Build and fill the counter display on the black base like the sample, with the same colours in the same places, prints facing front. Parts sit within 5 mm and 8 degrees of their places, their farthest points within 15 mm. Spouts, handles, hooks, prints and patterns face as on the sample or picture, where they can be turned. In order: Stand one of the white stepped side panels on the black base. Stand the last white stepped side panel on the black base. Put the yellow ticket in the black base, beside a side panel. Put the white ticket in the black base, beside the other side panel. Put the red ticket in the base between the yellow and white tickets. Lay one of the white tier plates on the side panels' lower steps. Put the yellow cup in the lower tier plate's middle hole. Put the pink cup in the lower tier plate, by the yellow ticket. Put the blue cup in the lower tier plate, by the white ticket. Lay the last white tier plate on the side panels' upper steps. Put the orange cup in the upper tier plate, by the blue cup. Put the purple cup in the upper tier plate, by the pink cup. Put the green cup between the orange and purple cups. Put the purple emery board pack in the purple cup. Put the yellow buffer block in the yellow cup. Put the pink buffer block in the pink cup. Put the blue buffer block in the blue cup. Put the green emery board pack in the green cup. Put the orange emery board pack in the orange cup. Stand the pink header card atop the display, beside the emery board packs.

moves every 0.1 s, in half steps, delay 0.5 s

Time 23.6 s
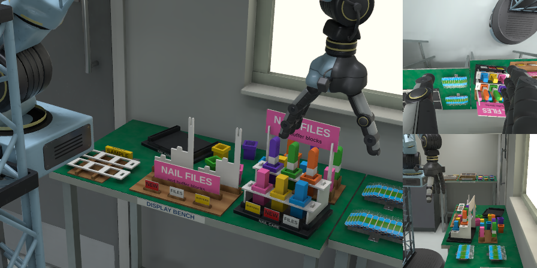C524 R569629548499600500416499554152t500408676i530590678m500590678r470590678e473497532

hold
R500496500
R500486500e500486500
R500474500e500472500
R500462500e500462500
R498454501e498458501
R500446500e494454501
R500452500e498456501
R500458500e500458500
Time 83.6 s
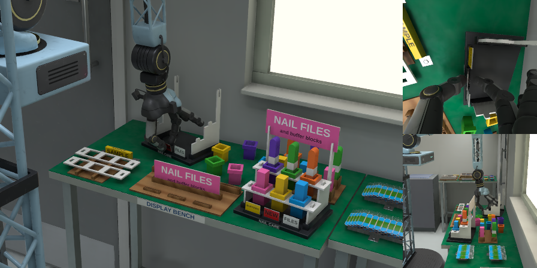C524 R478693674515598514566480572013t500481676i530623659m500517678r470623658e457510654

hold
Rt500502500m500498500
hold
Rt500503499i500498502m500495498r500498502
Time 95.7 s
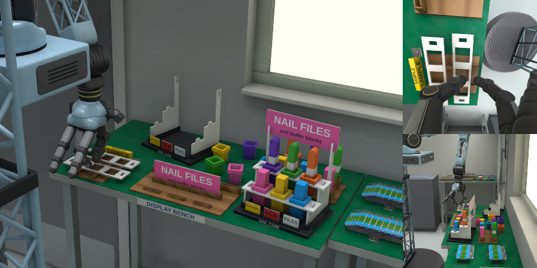C524 R429691638499600497453497412014t500480676i530625657m500518678r470625657e385519669

hold
Rt500503500m500497500
Rt500505500m500495500
hold
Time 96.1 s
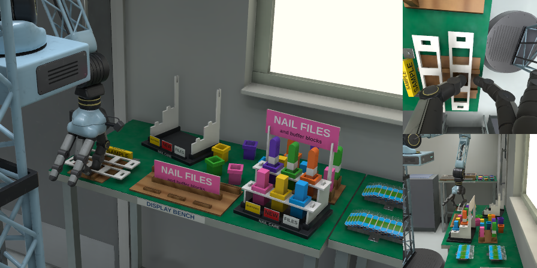C524 R429697638499600497453497412014t500480676i530625657m500518678r470625657e384526671

Rt500505500m500495500
Rt500505500m500495500
Rm500495500
Rt500502499i500499501m500495498r500499501
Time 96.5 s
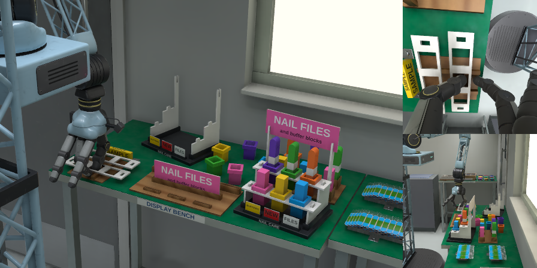C524 R429697638499600498453498412008t500483676i530625657m500515678r470625657e384526671

R500502500t500507496i500496503m500487493r500495504
Rt500512493i500493506m500480489r500493506
Rt500514494i500493506m500480490r500493506
Ri500492506r500492506
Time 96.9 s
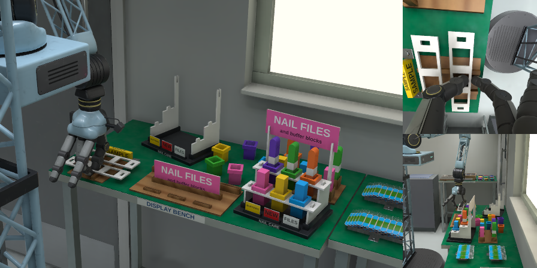C524 R429697638499600498453498412003t500486676i530625657m500512679r470625657e384526671

Ri500492506r500492506
Ri500492506r500492506
Ri500492505r500492505
Ri500492505r500492505
R500494500i500493504r500493504
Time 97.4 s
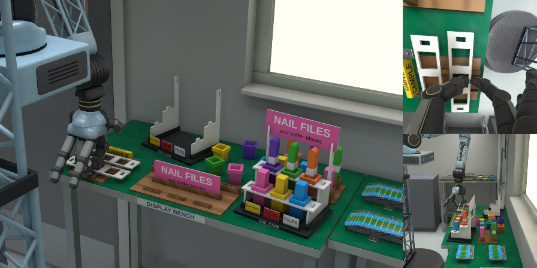C524 R429697638499600498453497412000t500487675i530618662m500510677r470618662e384526671

R500480500i500493504r500492504
R512464508
R531448521t500513494i500495503r500494503
R551444536i500496502r500494503
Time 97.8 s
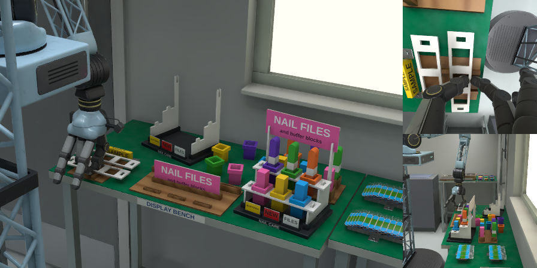C524 R429697638499600498453497412000t500487675i530608670m500510677r470608670e384526671

R566452549500502500500
R573464555498506501500
R575470554498512501500e607448475
R575470554498516501500e549474487
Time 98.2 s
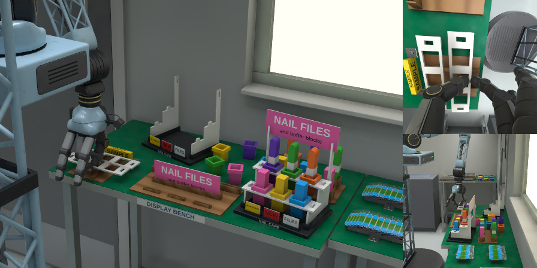C524 R431692640499600498453498412000t500487675i530601674m500510677r470600674e388517669

R568470553498518501500i500499500e503496497
R567472555498518501500e488504503
R572474557498520501500
R579478558498518501500i500498501
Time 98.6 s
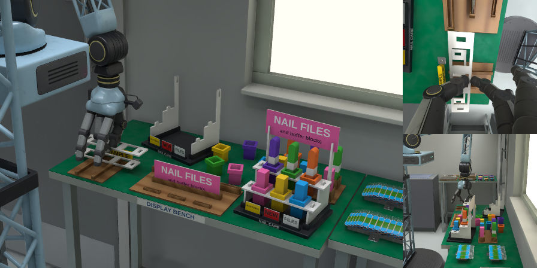C524 R445682650499600497451497413000t500487675i530597676m500510677r470595676e411503664

R578488561500514500500
R576498560499508498500
R569516550
R552528538502500499500
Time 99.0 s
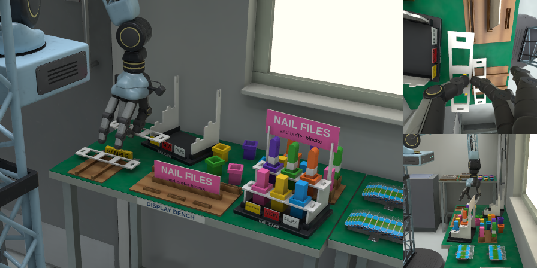C524 R460676662497600496439495421000t500487675i530596676m500510677r470595676e410503664

R530530522
R512524508
R503512501
hold
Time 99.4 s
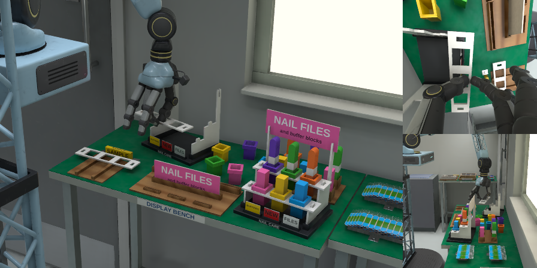C524 R479675676497600494433494426000t500487675i530595677m500510677r470595676e413512668

hold
hold
R500508500502502499500
R500516500
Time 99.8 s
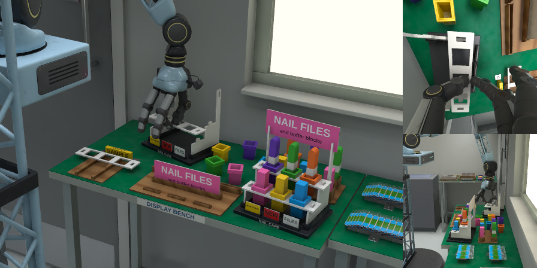C524 R483680678497600495433494426000t500487675i530594677m500510677r470595676e417518669

R499520498
R498520501
R498520501
R500518500
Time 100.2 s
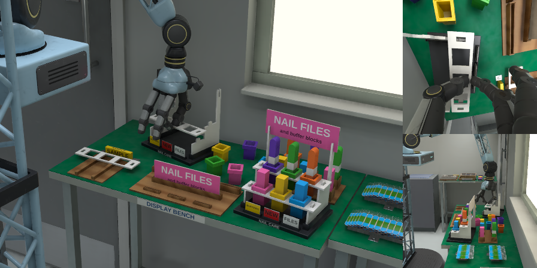C524 R483680679497600496433495426000t500487675i530594677m500510677r470595676e418518669

R502510499
hold
hold
hold
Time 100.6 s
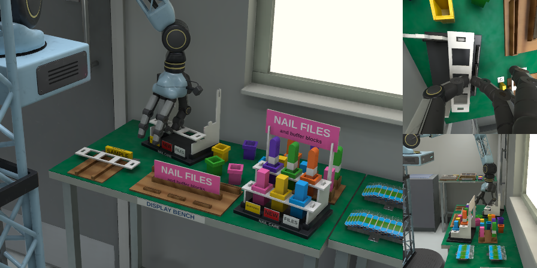C524 R483685679497600496432495427000t500487675i530594677m500510677r470595676e419521670

R500500500t500510496m500485494
R500502500t500503499m500495498
Rt500499500m500500499
Rm500501500
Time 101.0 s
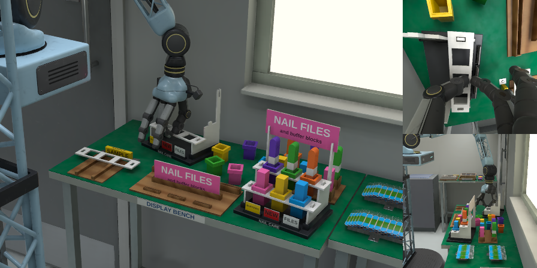C524 R483686678497600496432495427000t500487675i530594677m500510677r470595676e420522671

Rt500499500
Rt500499500m500501500
Rt500497500m500502500
R500498500t500496500m500504500
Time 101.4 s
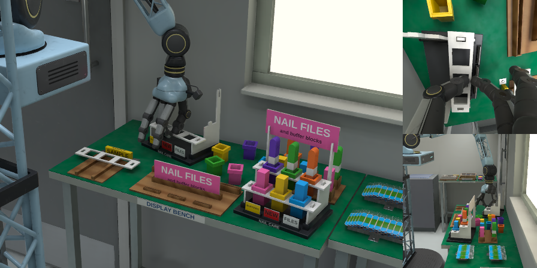C524 R483686679497600496432495427002t500486675i530594677m500512678r470595676e420522671

R500484500m500503500
R503468497t500499500i500514493m500501500r500513493
R512448483t500496500i500519490m500504500r500517491
R526436466t500493500i500518489m500507500r500521487
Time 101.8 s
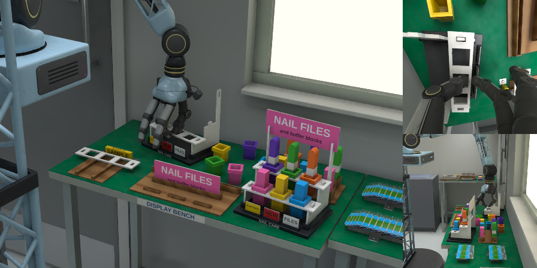C524 R483687679497600496432495427005t500485676i530594677m500513678r470595676e420522671

R547440448t500490500i500512491m500511500r500516489
R562456434t500488500i500509493m500512500r500512490
R575476433498504501500t500487500i500511491m500512500r500509493
R584492444498508501500t500489500m500511500
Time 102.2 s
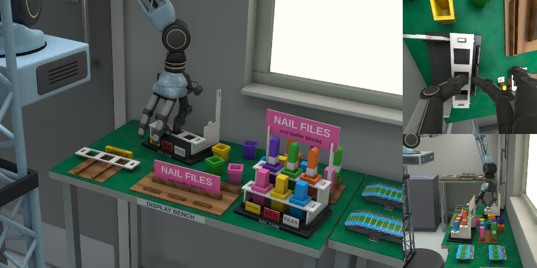C524 R484678676497600497432496427013t500481676i530609670m500517678r470608670e419517669

R591514474498510501500t500492500
R592532504498512501500r500501499
R576544523500510500500
R557548525500508500500
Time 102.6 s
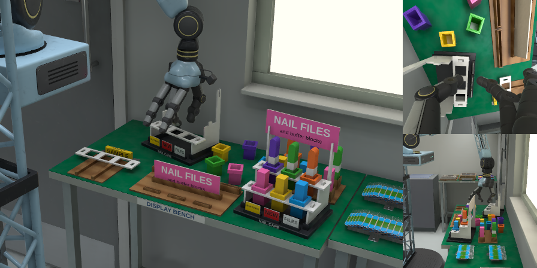C524 R496670665497600497431496428036t500470676i530620661m500529678r470621660e428509664

R533540516
R514530507
R502514504
hold
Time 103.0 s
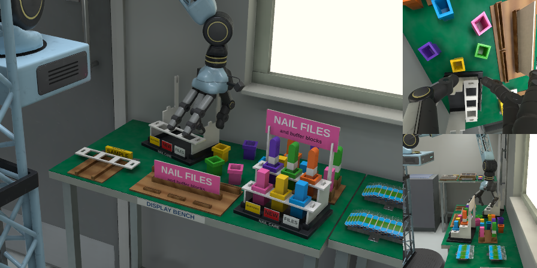C524 R515676663496600496426494433051t500462676i530624657m500536678r470624657e441520665

hold
hold
R500510500
R500520500502502499500
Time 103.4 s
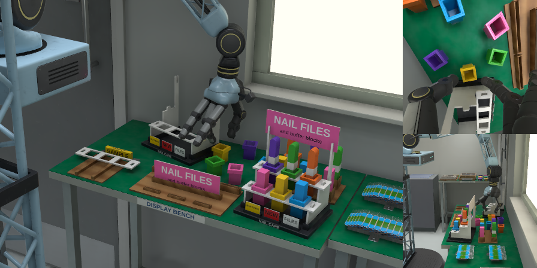C524 R519683665495600496425494435051t500462676i530624657m500536678r470625657e445527666

R499530498
R499532498
R498526501
R500518500t500502500m500499500
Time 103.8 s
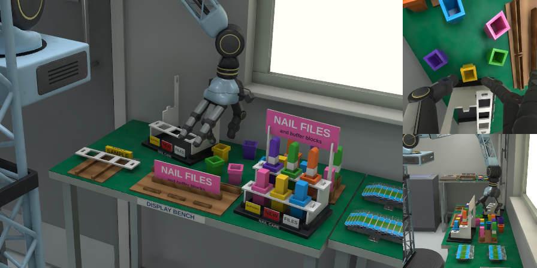C524 R519683665496600496425494435051t500462676i530624657m500536678r470625657e445527666

R500510500t500505500m500496500
R500504500
Rt500505500m500496500
Rt500505500m500496500
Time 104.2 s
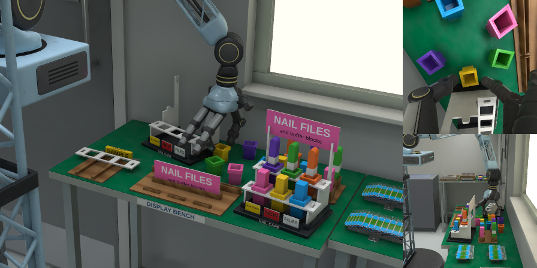C524 R519689665496600496424495435051t500462676i530624657m500536678r470625657e447532667

Rt500505500m500496500
Rt500501500m500496500
Rt500502499m500497499r500499501
Rt500505499i500495504m500492498r500495505
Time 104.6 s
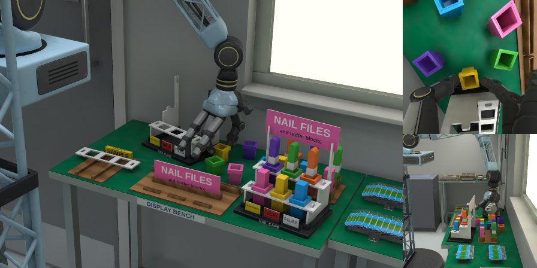C524 R519691665496600497424495435043t500466676i530624657m500533678r470625657e447533667

Rt500509497i500493506m500487496r500493506
Ri500492506r500493506
R500498500t500509498i500492506m500487497r500492506
R500484500i500492506r500492506
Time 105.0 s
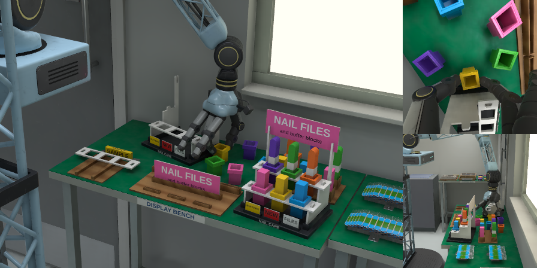C524 R519691665496600497424495435040t500468676i530624657m500531678r470625657e447533667

R499466498i500492505r500492506
R489436496499500498500i500492505r500492505
R476414491499502498500i500492505r500492505
R457404487500504496500i500492505r500494504
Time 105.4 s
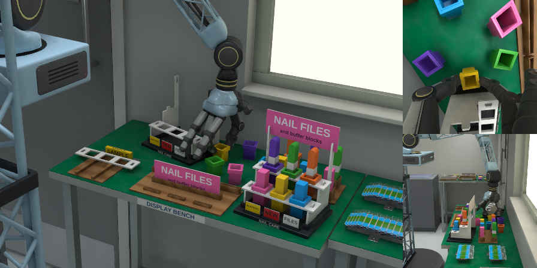C524 R519691665496600497424495435037t500469675i530616664m500530677r470617664e447533667

R440412483499506494500i500492505r500493504
R422430502499508494500i500492504r500495503
R414450528499508492500r500498501
R415476554499508492500r500498501
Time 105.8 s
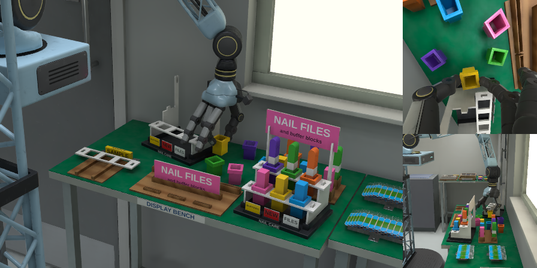C524 R517678665497600497424496436037t500469676i530606670m500530678r470607671e442522666

R420502571499506494500i500497501
R436526571499506494500
R454538563499506494500
R473536541
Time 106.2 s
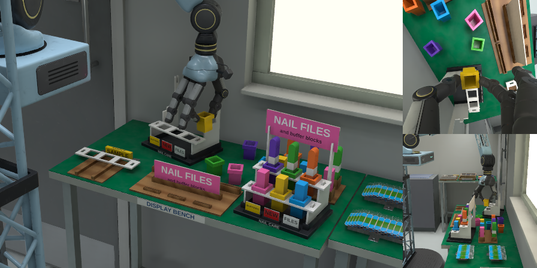C524 R501663665503600497420501440036t500470676i530597675m500529678r470601674e424506664

R486528517
R497516503
hold
hold
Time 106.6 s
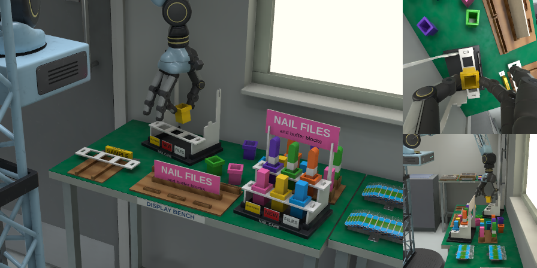C524 R488666680508600497417505444036t500470676i530594676m500529678r470600675e406511668

hold
hold
hold
R500504500500494500500
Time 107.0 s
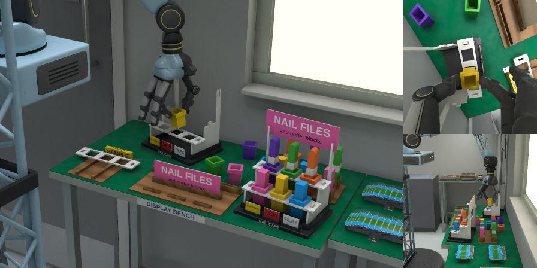C524 R486670682508600497417505444036t500470676i530594676m500529678r470600675e405514669

R500508500500490500500
R500510500497488499500
R500510500497488499500
R498512501
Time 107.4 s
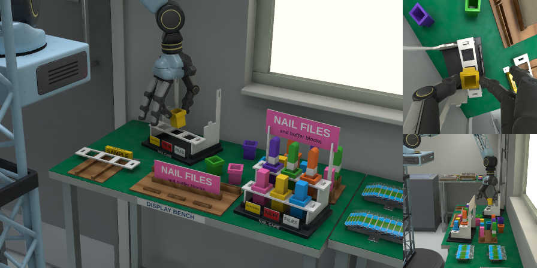C524 R486670682508600497417505444036t500470676i530594676m500529678r470600675e405514669

R497512499
R493512499
R491510500
R494510501
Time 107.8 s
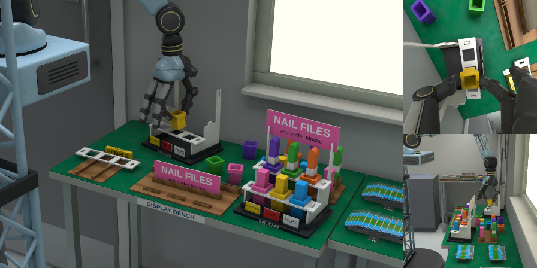C524 R486672683509600496422504437036t500470676i530594676m500529678r470600675e406515669

R500510500501500502500
R508514499500500511500
R513520500499500518500
R512528501499500518500
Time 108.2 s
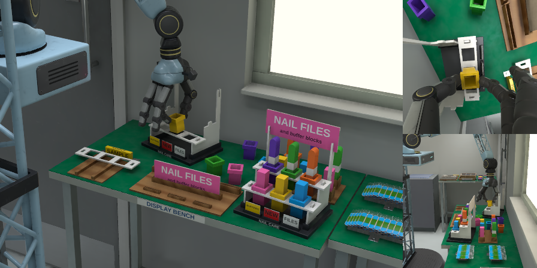C524 R484675683509600496423504437036t500470676i530594676m500529678r470600675e406517670

R506530499500500513500
R502524499
R502516499
hold
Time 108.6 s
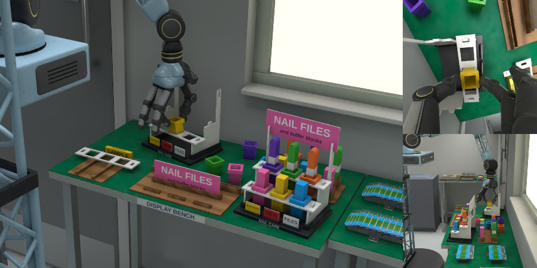C524 R486678682502600496423499437036t500470676i530594676m500529678r470600675e412519670

R500502500
hold
hold
hold
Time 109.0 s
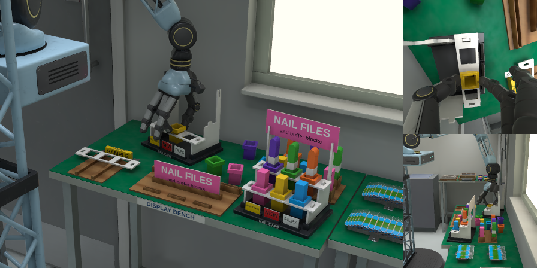C524 R486684682496600496423494437036t500470676i530594676m500529678r470600675e418524671

hold
R500502500t500505499m500492498r500499500
Rt500501500m500498500r500499500
Rt500499500m500501500r500501500
Rr500501500
